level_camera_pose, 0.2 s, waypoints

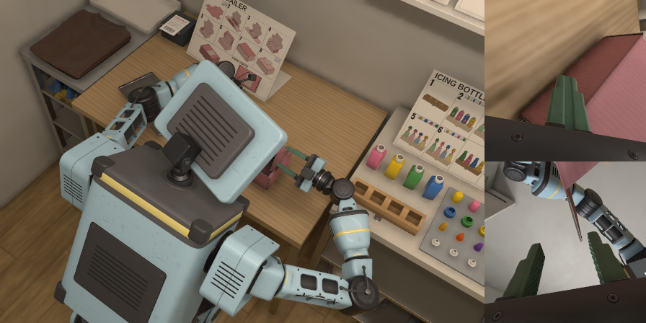R 221 1233 905, -81 0 59, -42 70 -58, 50. L 129 1371 1169, 53 70 -48, 12 -62 -78, 0. Base. Camera 1445, 6 81 58, 100 -7 0
R555808476419500559458570442050 L532843542553570452512438422000 B500500500

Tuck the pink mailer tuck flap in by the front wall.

R554809477419500558459571443044
